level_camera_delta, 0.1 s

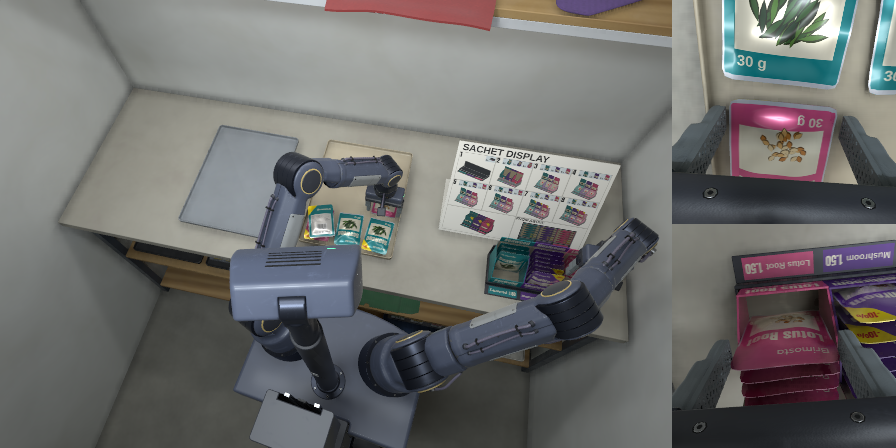R 611 1180 428, -5 100 -2, -97 -4 22, 79. L 87 1283 694, 0 100 0, -96 0 27, 86. Base. Camera 1305, -5 89 45, 100 5 0

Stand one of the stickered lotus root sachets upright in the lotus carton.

R499506502499500496498 L501504500500500500501 B500500500
